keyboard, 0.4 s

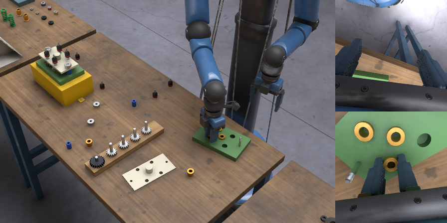R 164 1178 1125, 1 100 0, 48 0 -87, 24. L 378 1119 1250, 0 100 0, 84 0 -55, 94. Base. Camera 1215, 0 68 73, 100 0 0

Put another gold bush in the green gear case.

R> f3 e29 x24
